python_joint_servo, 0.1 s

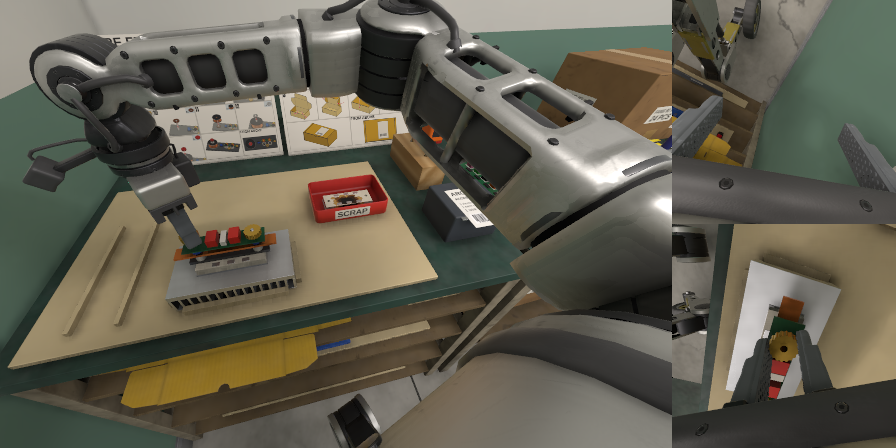R joints 103 9 -97 82 -76 87 -31, 447 21 132, 0 0 -100, 98 22 0, 25. L joints 132 -2 47 142 33 79 29, 20 375 246, 0 0 -100, 0 100 0, 110. Torso joints 282. Base. Head -30 45. Camera 110 -41 408, 61 -36 -70, -51 -86 0
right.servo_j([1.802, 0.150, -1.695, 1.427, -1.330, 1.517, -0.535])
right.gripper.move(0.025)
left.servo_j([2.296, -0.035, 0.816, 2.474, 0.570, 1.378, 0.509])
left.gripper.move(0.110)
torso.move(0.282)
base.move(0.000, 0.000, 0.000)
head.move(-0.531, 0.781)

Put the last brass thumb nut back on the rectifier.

right.servo_j([1.786, 0.151, -1.706, 1.434, -1.345, 1.499, -0.530])
right.gripper.move(0.000)
